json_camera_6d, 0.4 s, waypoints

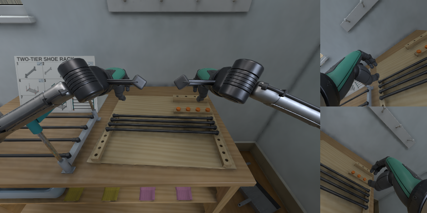R 133 -45 464, 1 47 88, 2 -88 47, 23, tips 15 28 124, 23 66 126, 6 66 125, -10 40 66, -21 39 60. L -127 -48 469, 1 47 88, -2 88 -47, 23, tips 15 -28 124, 24 -66 125, 6 -66 125, -10 -40 66, -22 -39 60. Base. Head 0 27. Camera 470, 0 -80 -60
{"right": {"position": [0.133, -0.045, 0.464], "rotation": [-1.000, -0.012, 0.015, 0.018, -0.882, 0.472], "gripper": 0.023, "thumb": [0.015, 0.028, 0.124], "index": [0.023, 0.066, 0.126], "middle": [0.006, 0.066, 0.125], "ring": [-0.010, 0.040, 0.066], "little": [-0.021, 0.039, 0.060]}, "left": {"position": [-0.127, -0.048, 0.469], "rotation": [1.000, 0.014, -0.016, -0.020, 0.882, -0.471], "gripper": 0.023, "thumb": [0.015, -0.028, 0.124], "index": [0.024, -0.066, 0.125], "middle": [0.006, -0.066, 0.125], "ring": [-0.010, -0.040, 0.066], "little": [-0.022, -0.039, 0.060]}, "base": [0.000, 0.000, 0.000], "head": [0.001, 0.471]}

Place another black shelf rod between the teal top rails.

{"right": {"position": [0.136, 0.088, 0.559], "rotation": [-0.999, -0.023, 0.037, 0.038, -0.881, 0.471], "gripper": 0.022, "thumb": [0.015, 0.028, 0.125], "index": [0.024, 0.066, 0.126], "middle": [0.006, 0.066, 0.126], "ring": [-0.010, 0.040, 0.067], "little": [-0.021, 0.039, 0.060]}, "left": {"position": [-0.124, 0.081, 0.569], "rotation": [0.999, 0.029, -0.034, -0.042, 0.881, -0.472], "gripper": 0.022, "thumb": [0.015, -0.028, 0.124], "index": [0.024, -0.066, 0.125], "middle": [0.006, -0.065, 0.125], "ring": [-0.010, -0.040, 0.067], "little": [-0.021, -0.039, 0.060]}, "base": [0.000, 0.000, 0.000], "head": [0.002, 0.471]}
